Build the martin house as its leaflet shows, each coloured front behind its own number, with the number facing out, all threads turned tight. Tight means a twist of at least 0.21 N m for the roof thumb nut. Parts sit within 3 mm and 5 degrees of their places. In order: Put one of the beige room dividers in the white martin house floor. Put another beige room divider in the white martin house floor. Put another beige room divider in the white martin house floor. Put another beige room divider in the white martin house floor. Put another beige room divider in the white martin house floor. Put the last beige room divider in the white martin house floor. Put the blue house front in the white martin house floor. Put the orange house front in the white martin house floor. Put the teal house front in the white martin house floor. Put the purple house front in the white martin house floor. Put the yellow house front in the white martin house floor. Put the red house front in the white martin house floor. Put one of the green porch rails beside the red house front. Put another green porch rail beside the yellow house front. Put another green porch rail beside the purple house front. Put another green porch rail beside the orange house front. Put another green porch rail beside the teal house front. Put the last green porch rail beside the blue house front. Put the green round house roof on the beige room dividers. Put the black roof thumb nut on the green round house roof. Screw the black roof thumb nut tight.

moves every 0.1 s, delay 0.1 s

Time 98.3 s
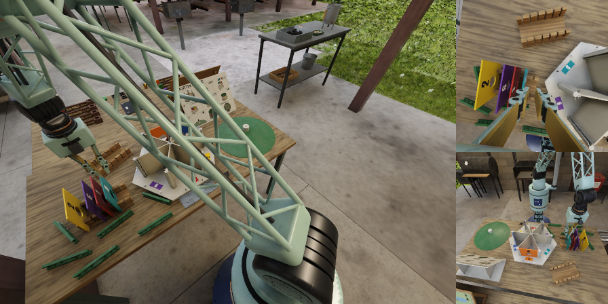C548 R358658362501600501577499564018e429486326

R496507487
R499505494
R500503498498500500500
hold
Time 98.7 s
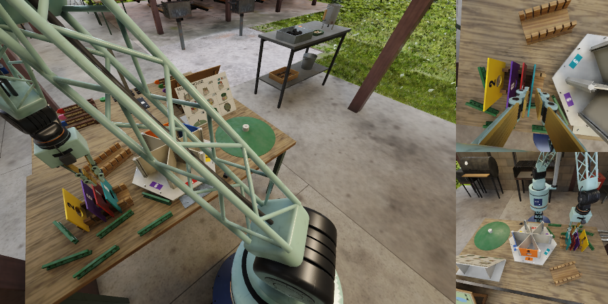C548 R356661355500600501580499560018e426487322

R500500500
hold
hold
hold
R500508499
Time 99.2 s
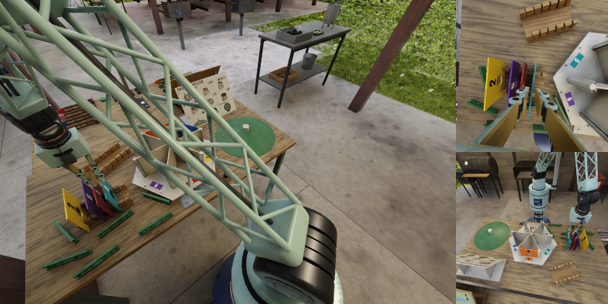C548 R356661355500600500580500560018e426488323

R500517499501500500500
R500524500
R500523500
R500519500
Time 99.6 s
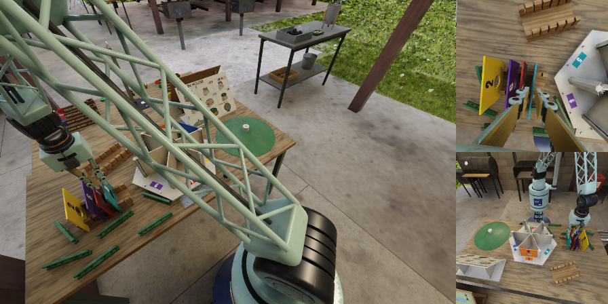C548 R356668355500600500580500560018e423491324

R500512499
R501504499
hold
hold
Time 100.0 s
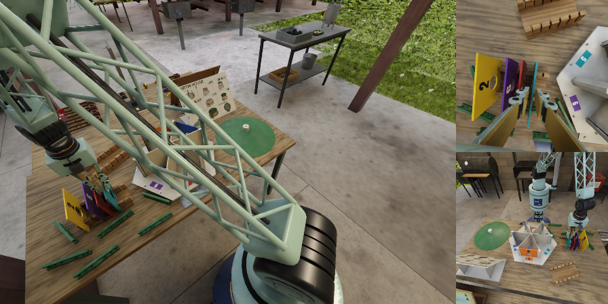C548 R356674355500600500580500560018e420495325

R500500500500500500482
hold
hold
hold
hold
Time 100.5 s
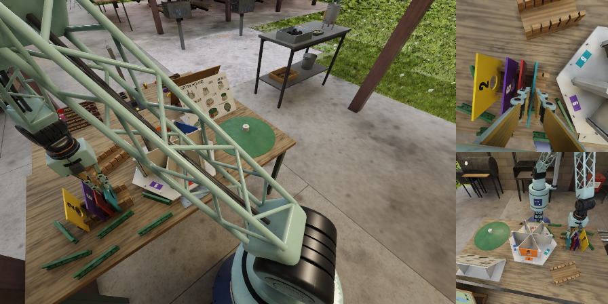C548 R356674355500600500580500560005e420495325

hold
hold
hold
R500491500
R500480500
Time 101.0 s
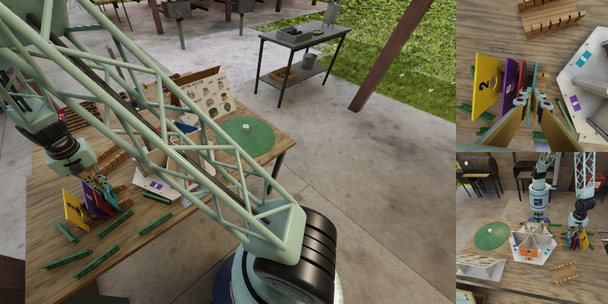C548 R356672355500600500580500560004e421494324

R500466501500498500500
R501458502500495500500
R504454507500489500500
R507455513500482500500
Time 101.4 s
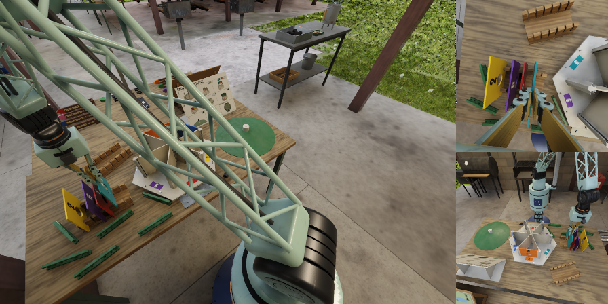C548 R357658356499600501576500564004e427487322

R509460518499476499500
R510464519500473499500
R510469520500472500500
R510472520501471500500
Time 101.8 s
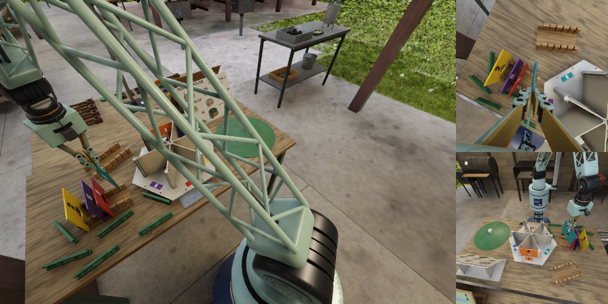C548 R361640363499600500547500588004e438477322

R510477520501471500500
R510479519501471500500
R510481520500470500500
R510483520500470500500
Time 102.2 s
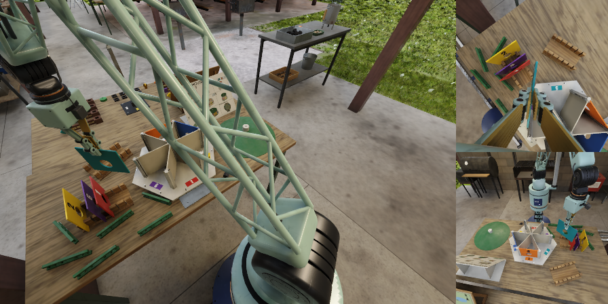C548 R365630372497600500504500600004e446472324

R510486520500470500500
R510488520501470500500
R509490521501469501500
R509492521500469501500
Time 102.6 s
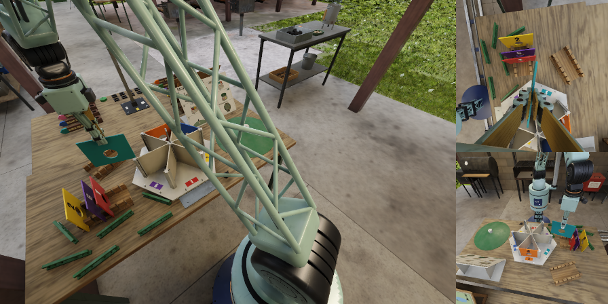C548 R370623382497600498452500588004e452470329

R510495521500470500500
R509497521500470500500
R508497522500470500500
R509499523500469500500
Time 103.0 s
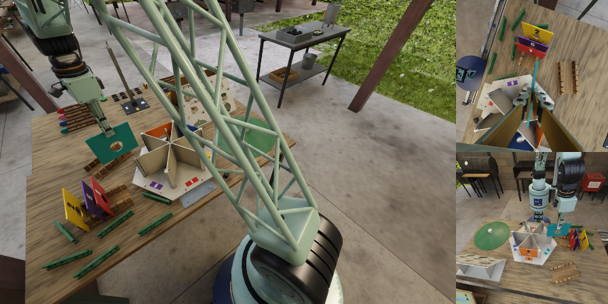C548 R374621391498600496418500557004e454472334

R509501525500469500500
R508503526500470500500
R507505527501472500500
R507507527501473500500
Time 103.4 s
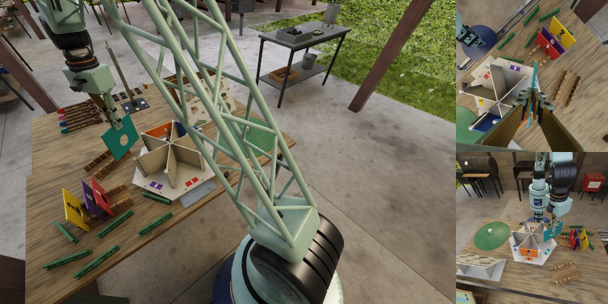C548 R377622401499600494402500519004e454475340

R507508525501478501500
R506509521500484501500
R503507514501491500500
R501505509
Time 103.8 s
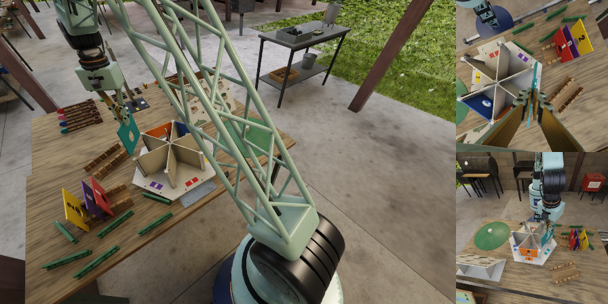C548 R380626411500600494401499489004e453479347

R501503504
R501501502500500500500
hold
hold
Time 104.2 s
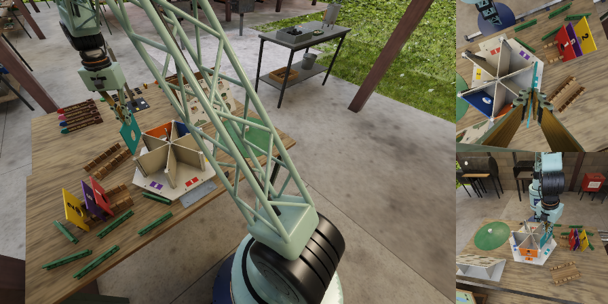C548 R380627413501600494401500488004e453481349

hold
R500500500
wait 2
R499502500
R499505501501500500500
